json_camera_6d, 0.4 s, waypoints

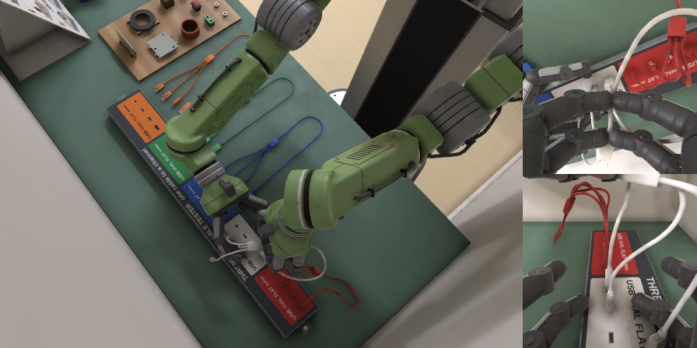R -13 140 935, 54 84 4, -80 53 -30, 84, tips 18 -46 146, 18 54 148, -18 28 146, -18 -28 146. L 25 129 857, -18 38 91, 24 91 -33, 0, tips 18 8 131, 18 -5 132, -18 -7 132, -18 6 132. Base. Camera 980, 6 -36 -93
{"right": {"position": [-0.013, 0.140, 0.935], "rotation": [0.273, -0.135, -0.953, -0.795, 0.525, -0.302], "gripper": 0.084, "thumb": [0.018, -0.046, 0.146], "index": [0.018, 0.054, 0.148], "middle": [-0.018, 0.028, 0.146], "ring": [-0.018, -0.028, 0.146]}, "left": {"position": [0.025, 0.129, 0.857], "rotation": [0.954, -0.160, 0.254, 0.241, 0.912, -0.331], "gripper": 0.000, "thumb": [0.018, 0.008, 0.131], "index": [0.018, -0.005, 0.132], "middle": [-0.018, -0.007, 0.132], "ring": [-0.018, 0.006, 0.132]}, "base": [0.000, 0.000, 0.000]}

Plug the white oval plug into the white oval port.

{"right": {"position": [-0.013, 0.140, 0.936], "rotation": [0.273, -0.135, -0.953, -0.795, 0.525, -0.302], "gripper": 0.087, "thumb": [0.018, -0.046, 0.146], "index": [0.018, 0.057, 0.147], "middle": [-0.018, 0.029, 0.146], "ring": [-0.018, -0.028, 0.146]}, "left": {"position": [0.025, 0.128, 0.857], "rotation": [0.956, -0.150, 0.252, 0.231, 0.915, -0.332], "gripper": 0.000, "thumb": [0.018, 0.001, 0.126], "index": [0.018, 0.006, 0.124], "middle": [-0.018, 0.005, 0.125], "ring": [-0.018, -0.005, 0.124]}, "base": [0.000, 0.000, 0.000]}
